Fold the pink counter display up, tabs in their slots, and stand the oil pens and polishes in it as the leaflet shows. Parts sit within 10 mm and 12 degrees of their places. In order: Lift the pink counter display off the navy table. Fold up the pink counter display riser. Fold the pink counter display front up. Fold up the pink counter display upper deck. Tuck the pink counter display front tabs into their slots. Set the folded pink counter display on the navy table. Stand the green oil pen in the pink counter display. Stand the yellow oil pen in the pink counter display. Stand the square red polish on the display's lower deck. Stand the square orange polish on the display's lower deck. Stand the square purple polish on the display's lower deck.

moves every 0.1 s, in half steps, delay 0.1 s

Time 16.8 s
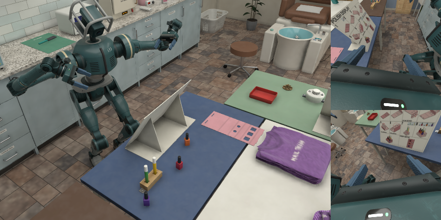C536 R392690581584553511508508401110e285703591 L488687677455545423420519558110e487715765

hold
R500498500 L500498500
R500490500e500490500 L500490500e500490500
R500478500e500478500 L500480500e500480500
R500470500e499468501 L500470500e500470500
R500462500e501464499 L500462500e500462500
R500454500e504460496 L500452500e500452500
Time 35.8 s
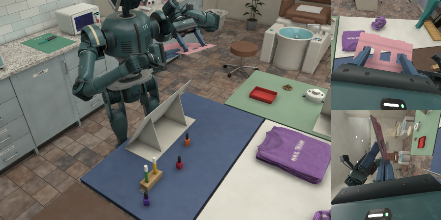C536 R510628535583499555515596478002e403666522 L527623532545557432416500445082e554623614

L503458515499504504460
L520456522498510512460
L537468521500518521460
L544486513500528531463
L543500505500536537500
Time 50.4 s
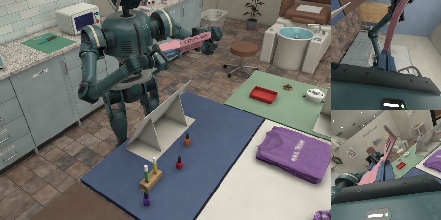C536 R510628535583498556554528421002e408672525 L513634577416500446498400502002e562677668

R500502500455500472500 L505442494542498531500
R500502500455500472500 L508444488541498529500
R500502500455500472500 L510446485542498528500
R500500500455500472500 L513452482542498528500e515462476
R500502500455500472500 L514460480544496529500e511470481
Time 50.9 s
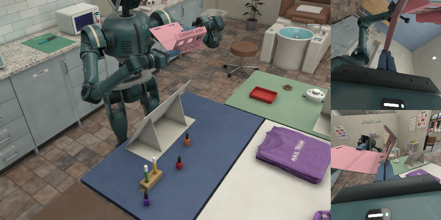C536 R510627535583498556555481418002e411674527 L515620574416500446524410463002e567666663

R500504500454502471500 L515472479544496529500
R500504500454502471500 L517482477542496528500
R500504500452502473500 L518494476541496529500
R500502500454500474500 L518506476542496531500
R499500502455500472500 L518518476544496529500
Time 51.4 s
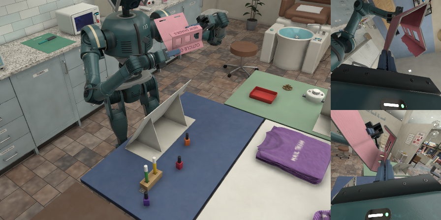C536 R510628535583499556543438435002e413676528 L519616568416498446545440433002e569661659

R500498503456500471500 L514530478543496526500
R499496504456500471500 L510548485545496525500
R499494504461500472500 L505564491546496523500
R499494504471498478500 L504560493535496517500
R500494503482498487500 L502544494522496508500
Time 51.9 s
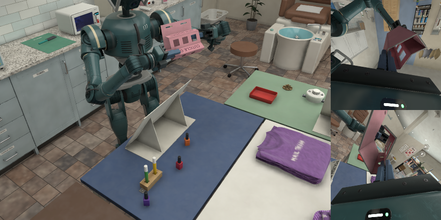C536 R510628535583499555524411463002e415677529 L522627565417497444555479419002e568662662

L500526497
L500514500507500498500
hold
hold
hold
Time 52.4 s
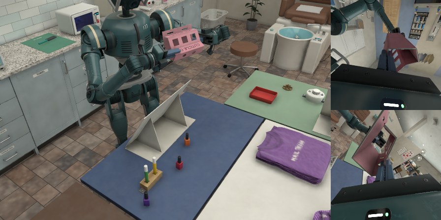C536 R510628535583499556522409465002e415677529 L522630564417498444555483418002e568662663

R500496500494500498500
R501492498490500494500
R503488497485502493500
R503486497482502490500
R501486498481502489500
